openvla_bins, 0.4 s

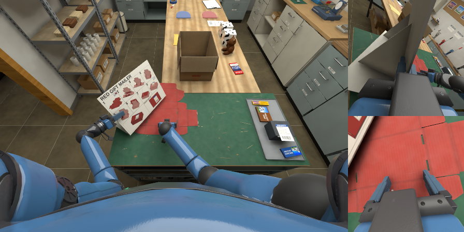R -43 58 942, 1 -6 100, 100 2 -1, 90. L -316 -17 807, 59 -54 61, 76 11 -64, 7. Base. Head 0 58. Camera 849, 0 -53 -85

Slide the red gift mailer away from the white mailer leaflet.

173 147 116 122 127 127 244 128 128 128 128 128 128 1 128 128 128 128 128
